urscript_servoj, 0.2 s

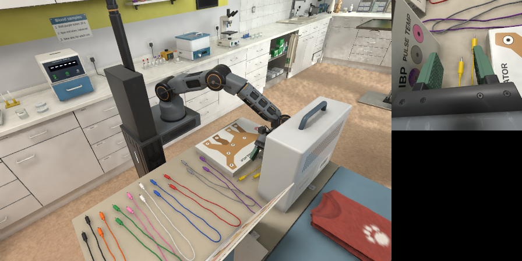R joints 71 65 61 -56 82 -52, 96 -569 92, -85 -6 -53, -7 100 0, 50. Torso joints 575. Base. Camera -455 -889 699, 49 65 -58, 76 -65 -8
servoj([1.2340, 1.1281, 1.0730, -0.9701, 1.4378, -0.9021])
rq_move(119)
set_torso([0.575])
set_base([0.000, 0.000, 0.0000])

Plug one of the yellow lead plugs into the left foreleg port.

servoj([1.2329, 1.1642, 1.0486, -0.9709, 1.4322, -0.8921])
rq_move(178)
set_base([0.000, 0.000, 0.0001])
